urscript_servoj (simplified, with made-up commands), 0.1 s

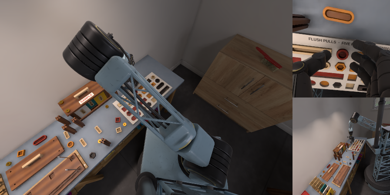R joints -68 55 -38 104 50 40 33, 565 424 880, 0 0 -100, 85 -53 0, 46, tips 0 -36 176, 30 33 178, 0 34 178, -30 34 178. Torso joints 589. Base. Camera 5 213 1723, 48 7 -87, 14 -99 0
servoj([-1.1839, 0.9521, -0.6580, 1.8089, 0.8804, 0.6979, 0.5700])
rq_move(177)
set_thumb([0.000, -0.036, 0.176])
set_index([0.030, 0.033, 0.178])
set_middle([0.000, 0.034, 0.178])
set_ring([-0.030, 0.034, 0.178])
set_torso([0.589])
set_base([0.000, 0.000, 0.0000])

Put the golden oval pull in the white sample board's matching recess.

servoj([-1.2346, 0.9779, -0.7330, 1.7723, 0.9169, 0.7688, 0.8668])
rq_move(178)
set_thumb([0.000, -0.035, 0.176])
set_middle([0.000, 0.034, 0.179])
set_ring([-0.030, 0.033, 0.178])
set_base([0.000, 0.000, 0.0002])
